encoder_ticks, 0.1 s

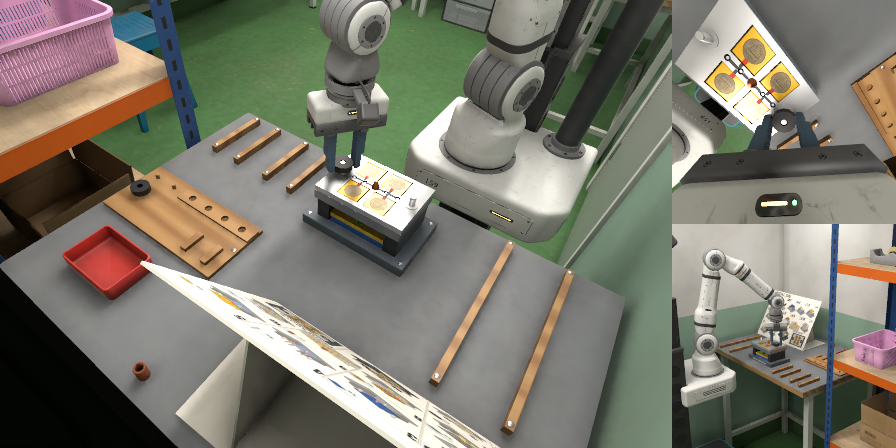R joints 21 4 129 0 47 104, 396 -131 113, 0 0 -100, 82 -58 0, 33. Torso joints 393. Camera 850 153 545, -57 -36 -74, -58 81 6
2290,2090,3517,2048,2586,3231,33,393

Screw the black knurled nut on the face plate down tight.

2290,2091,3517,2049,2586,3542,1,393
